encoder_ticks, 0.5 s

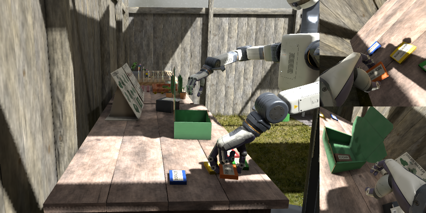R joints 80 78 -91 118 72 -30 13, 526 -262 149, 21 14 -97, 80 55 26, 47, tips 15 16 124, 24 78 125, 6 78 125, -10 40 66, -21 39 59. L joints 53 79 -68 78 99 -39 -20, 548 551 58, 0 0 -100, -98 19 0, 48, tips 15 -15 125, 23 -78 125, 6 -78 125, -10 -40 61, -21 -40 55. Torso joints 660. Base. Camera 789 1378 428, -4 -98 -21, -100 4 0
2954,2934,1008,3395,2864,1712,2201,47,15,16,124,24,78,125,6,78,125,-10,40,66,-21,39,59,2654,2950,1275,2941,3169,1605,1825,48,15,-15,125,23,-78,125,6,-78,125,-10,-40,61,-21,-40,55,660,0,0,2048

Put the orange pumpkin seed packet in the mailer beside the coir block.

2954,2934,1008,3396,2864,1712,2200,47,15,16,124,24,78,125,6,77,125,-10,40,66,-21,39,59,2700,2920,1285,3146,2894,1529,2190,33,15,-28,123,23,-72,125,6,-72,124,-10,-42,57,-21,-41,52,660,0,0,2048
